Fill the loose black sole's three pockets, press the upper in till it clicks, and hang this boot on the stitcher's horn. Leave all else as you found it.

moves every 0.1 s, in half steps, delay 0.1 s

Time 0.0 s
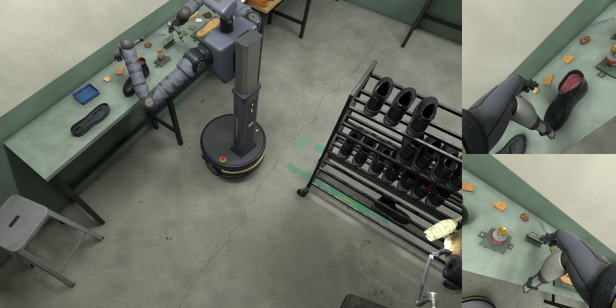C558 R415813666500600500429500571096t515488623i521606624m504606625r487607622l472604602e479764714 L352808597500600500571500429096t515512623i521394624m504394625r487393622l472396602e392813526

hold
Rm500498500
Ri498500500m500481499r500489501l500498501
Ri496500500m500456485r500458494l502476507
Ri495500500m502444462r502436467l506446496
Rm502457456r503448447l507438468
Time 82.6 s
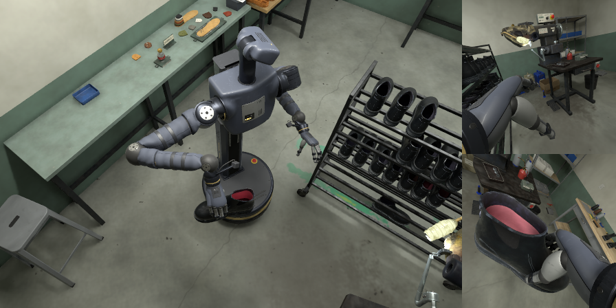C558 R495803370499600501529501404065t516503626i521582625m504584625r488585621l473581609e407766415 L606855463492576436434544561096t515512623i521394624m504394625r487393622l472396602e556819581

Ri498467492m501482496r502491499l500498500 B573502534
B573502533
L502500502 B573502534
B573503534
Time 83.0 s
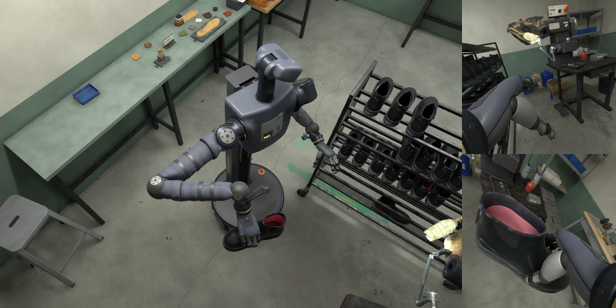C558 R526803342499600501538501408065t516503626i520582625m504584625r489585621l473581609e434766379 L627856446498576435428544554096t515512623i521394624m504394625r487393622l472396602e566819558

B572503533
B569502531
B567502529
B564502529
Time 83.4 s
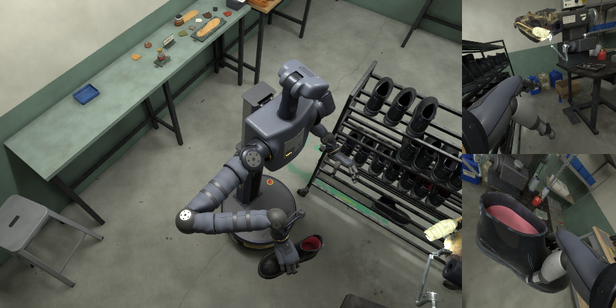C558 R559803318499600501547501412065t516503626i520582625m504584625r489585621l473581609e464766345 L650856432504576436423544547096t515512623i521394624m504394625r487393622l472396602e577819538

B560502528
B556502525
B551501523
B546501519
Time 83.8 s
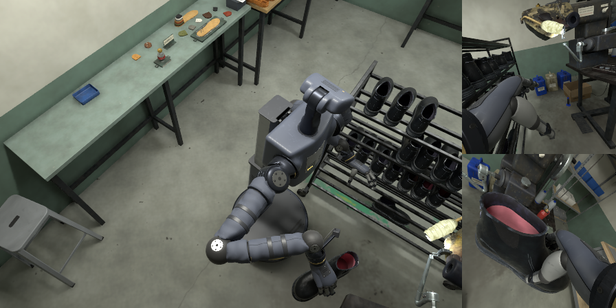C558 R589803301499600500554501416065t516503626i520582625m504584625r489585621l473581609e492766319 L669856422510576436419544540096t515512623i521394624m504394625r487393622l472396602e588819521

B540501518
R495496503 L498498502 B535501516
B529501513
B522501509
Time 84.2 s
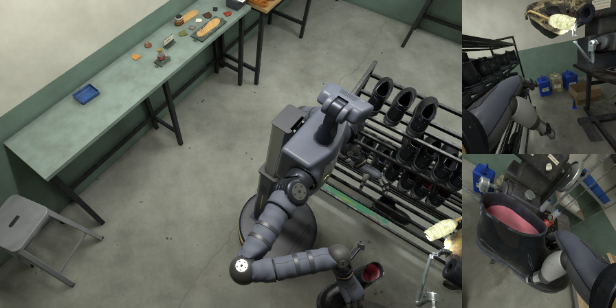C558 R608803291499600500559501419065t516503626i520582625m504584625r489585621l473581609e512766303 L682856416513576437417544536096t515512623i521394624m504394625r487393622l472396602e597819510

B515500506
B508500503
B502500507
B500500520
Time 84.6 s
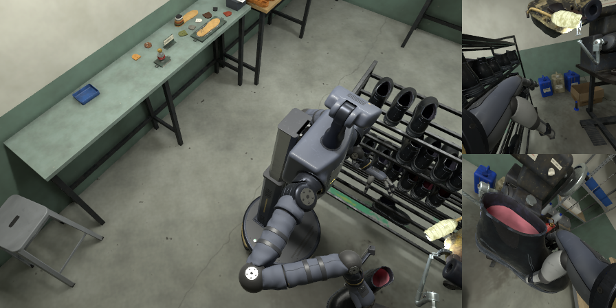C558 R614803287499600500560501420065t516503626i520582625m504584625r489585621l473581609e520766297 L687856414514576437417544534096t515512623i521394624m504394625r487393622l472396602e601819505

B500500537
R506496503 L502502502 B500500548
B500500546
B500500533
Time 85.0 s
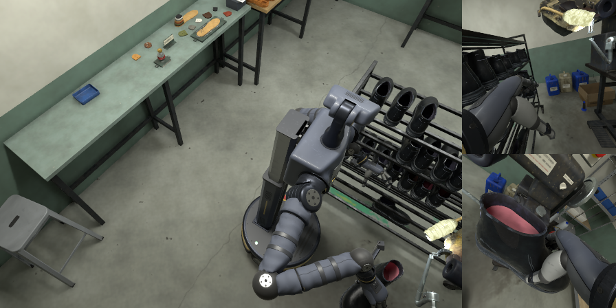C558 R629803292499600500568501427065t516503626i520582625m504584625r489585621l473581609e531766292 L687856425521576439414544525096t515512623i521394624m504394625r487393622l472396602e593819506

hold
R494496499 L496498499
hold
Rr500491500l500499500
